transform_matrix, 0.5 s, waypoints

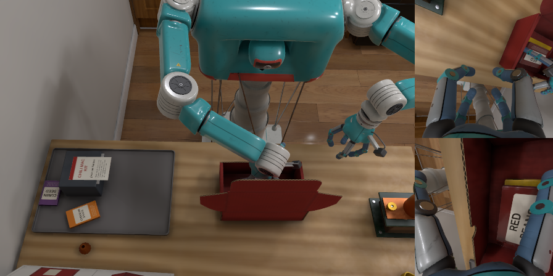R 429 -11 872, -35 -3 -94, 69 -69 -24, 126, tips 0 -99 105, 100 0 105, 0 98 106, -98 0 106. L 406 212 968, 11 -22 -97, 90 -39 19, 45, tips 0 29 123, 29 0 123, 0 -29 123, -29 0 123. Base. Camera 944 -151 1899, -51 -2 -86, -3 100 0
right matrix: 0.636 0.686 -0.353 0.429 0.727 -0.687 -0.025 -0.011 -0.260 -0.240 -0.935 0.872; gripper: 0.126; thumb: 0.000 -0.099 0.105; index: 0.100 0.000 0.105; middle: 0.000 0.098 0.106; ring: -0.098 0.000 0.106
left matrix: 0.421 0.901 0.106 0.406 0.894 -0.393 -0.217 0.212 -0.154 0.186 -0.970 0.968; gripper: 0.045; thumb: 0.000 0.029 0.123; index: 0.029 0.000 0.123; middle: 0.000 -0.029 0.123; ring: -0.029 0.000 0.123
base: 0.000 0.000 0.000

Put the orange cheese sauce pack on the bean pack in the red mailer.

right matrix: 0.625 0.709 -0.327 0.444 0.741 -0.670 -0.037 -0.043 -0.246 -0.220 -0.944 0.940; thumb: 0.000 -0.078 0.120; index: 0.080 0.000 0.119; middle: 0.000 0.075 0.122; ring: -0.075 0.000 0.122
left matrix: 0.421 0.901 0.106 0.406 0.894 -0.393 -0.217 0.212 -0.154 0.187 -0.970 0.968; thumb: 0.000 0.029 0.124; index: 0.030 0.000 0.123; middle: 0.000 -0.030 0.123
